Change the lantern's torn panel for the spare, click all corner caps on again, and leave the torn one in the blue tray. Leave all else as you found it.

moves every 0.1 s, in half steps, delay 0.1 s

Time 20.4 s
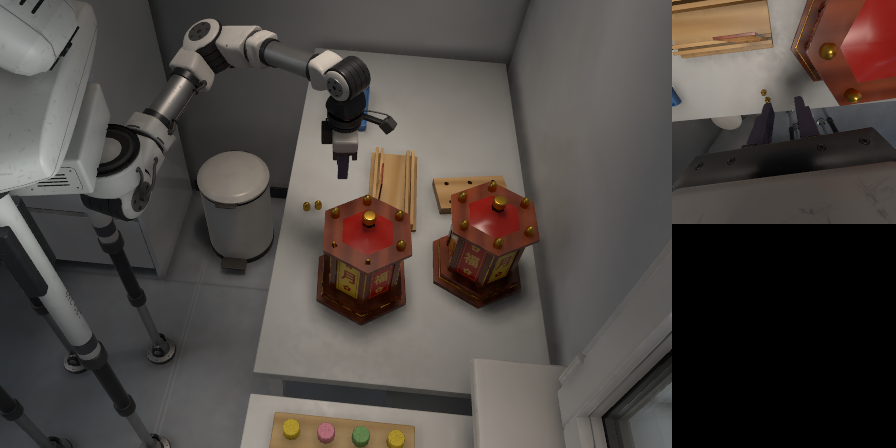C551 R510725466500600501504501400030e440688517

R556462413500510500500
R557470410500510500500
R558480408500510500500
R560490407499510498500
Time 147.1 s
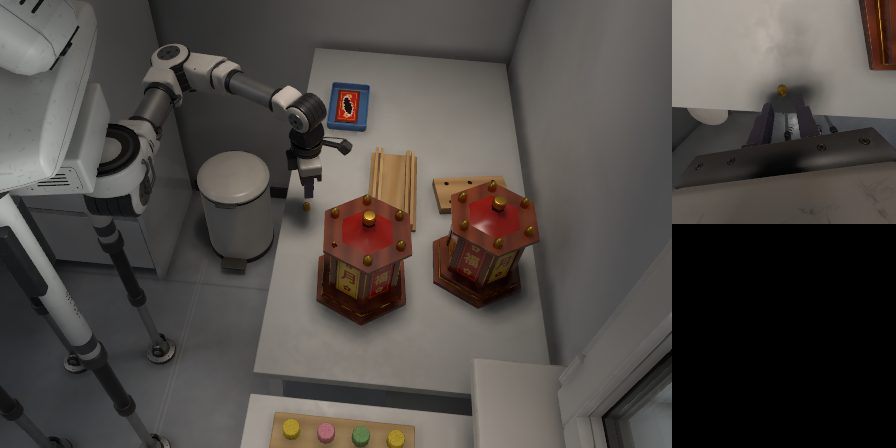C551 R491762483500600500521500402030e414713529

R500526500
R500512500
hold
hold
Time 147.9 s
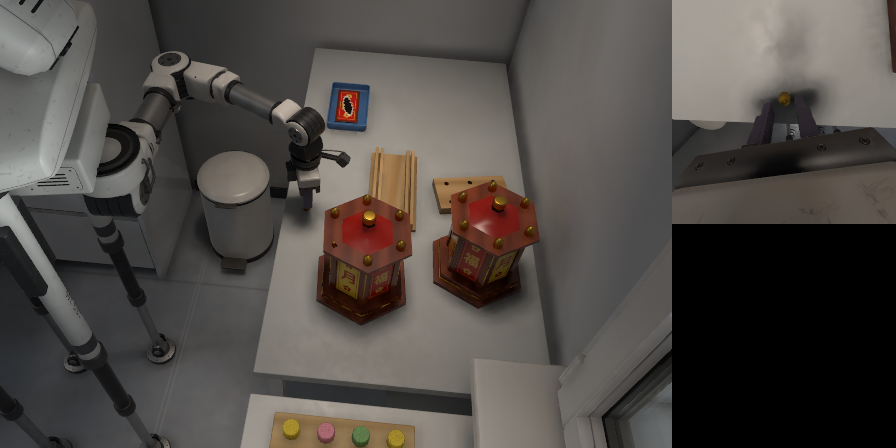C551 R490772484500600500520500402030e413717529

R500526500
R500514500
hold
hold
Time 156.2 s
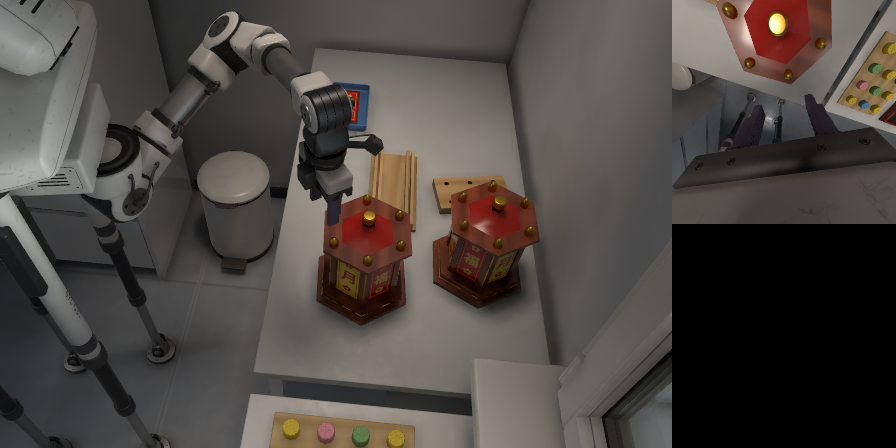C551 R501707423500600500548500412056e455671498

R433488508501500502532
R450496506
R473500504
hold
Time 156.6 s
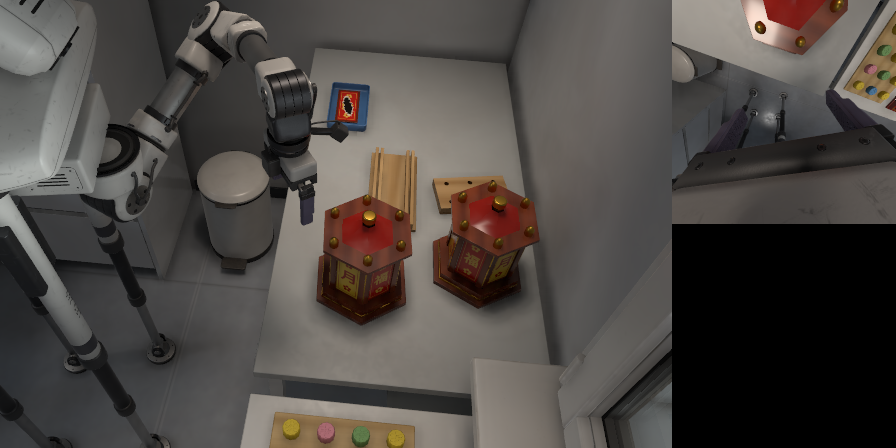C551 R486702424500600500547500412110e448669502

hold
hold
hold
hold
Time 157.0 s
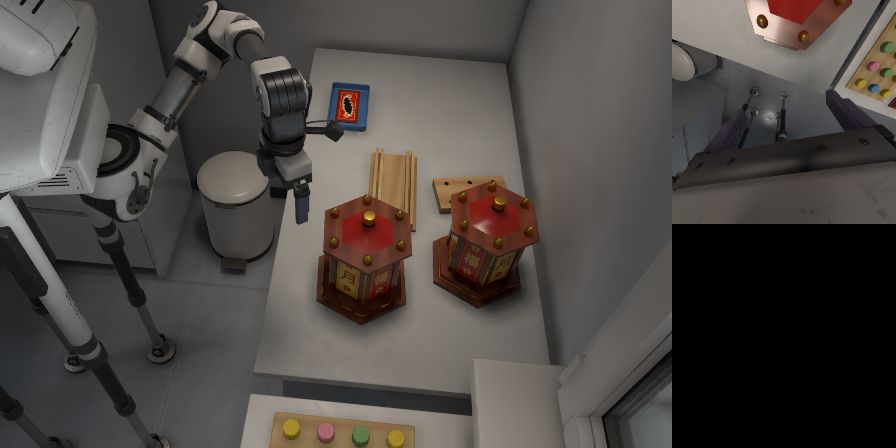C551 R484702425500600500548500412110e447669503

hold
hold
hold
hold
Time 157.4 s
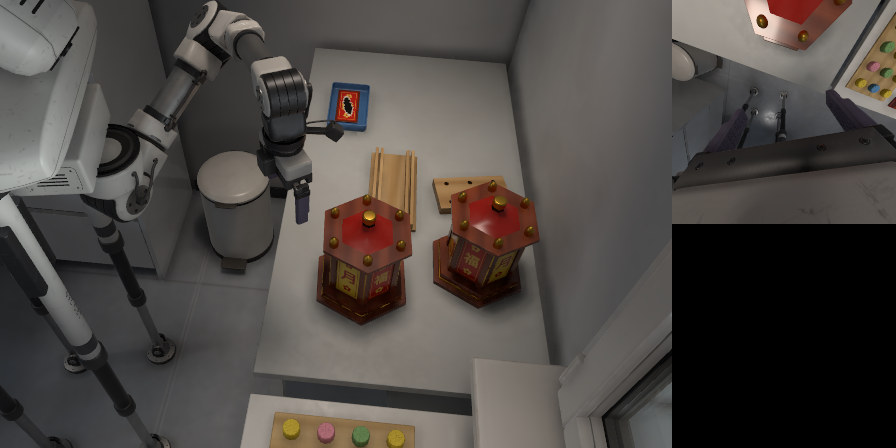C551 R484702425500600500548500412110e447669503

hold
hold
hold
hold
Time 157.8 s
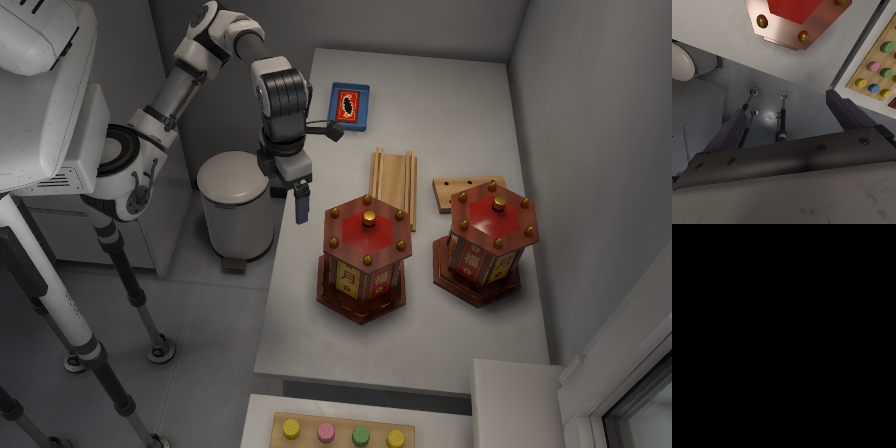C551 R485702425500600500548500412110e447669503

done
